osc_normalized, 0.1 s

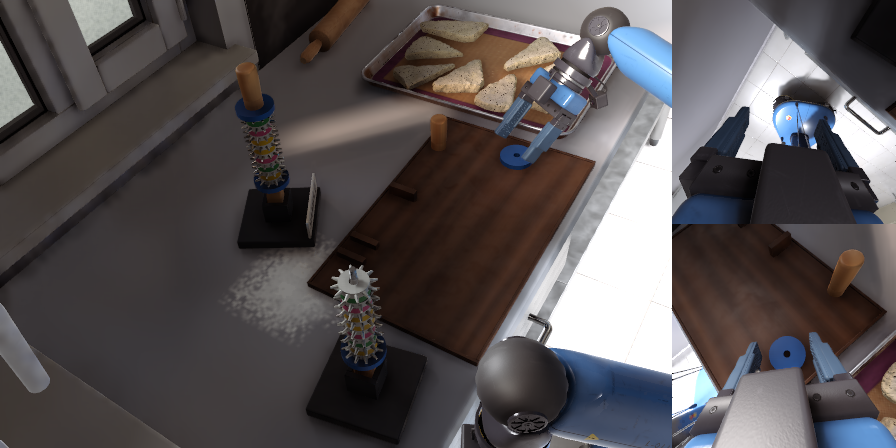R 441 -371 48, 56 36 -74, 54 -84 0, 70. L 488 257 82, 0 0 -100, 0 -100 0, 94. Base. Camera 550 561 818, 17 -67 -72, -98 -14 -10

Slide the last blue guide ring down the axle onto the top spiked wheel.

[0.000, 0.000, -0.020, 0.000, 0.000, 0.000, -0.48, 0.000, 0.000, 0.000, 0.000, 0.000, 0.000, -1.00, 0.000, 0.000, 0.000]
